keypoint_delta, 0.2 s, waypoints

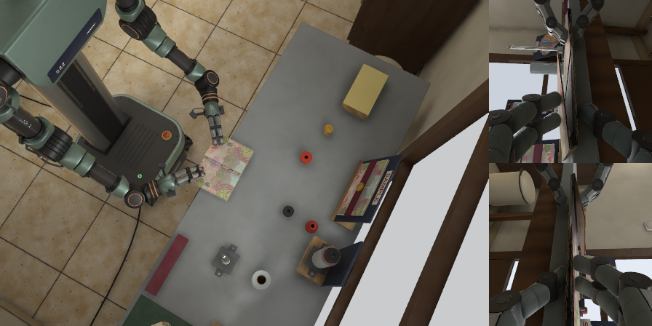R -145 1426 384, 93 7 36, 7 -100 3, 0, tips 0 -8 145, 12 9 146, -12 10 146. L -83 1425 497, 19 7 -98, -1 100 7, 18, tips 0 19 145, 12 -17 146, -12 -17 146. Base. Camera 2189, 1 96 28, 100 -1 0

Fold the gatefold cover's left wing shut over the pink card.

R500500500500500500500500500t500518490i500483492m500485493 L500500500499500500499500500t500500500i500500500m500500500 B500500500
